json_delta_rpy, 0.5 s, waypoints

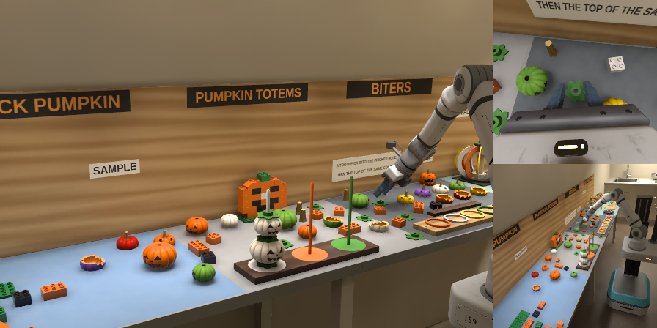R -183 -649 843, 12 -61 -79, -98 -20 0, 38. Base. Camera 1152 578 1334, -52 -82 -22, -84 54 1

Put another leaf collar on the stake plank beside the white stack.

{"arm": {"position": {"x": 0.0, "y": 0.0, "z": -24.0}, "rotation": {"roll": 0.0, "pitch": 0.0, "yaw": -0.1}}}
